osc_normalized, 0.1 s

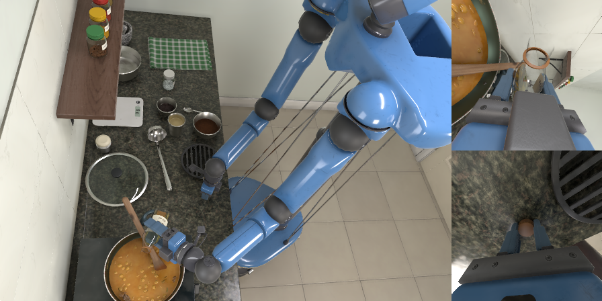R 385 100 833, 1 0 -100, -43 -91 0, 30. L 616 356 1124, 72 -64 -27, 6 -33 94, 55. Camera 616 732 2202, -20 -52 -83, -98 9 18

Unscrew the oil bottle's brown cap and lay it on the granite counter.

[0.000, 0.000, 0.000, 0.000, 0.000, 0.000, 0.99, 0.002, -0.005, -0.010, -0.029, 0.026, 0.007, -0.04]
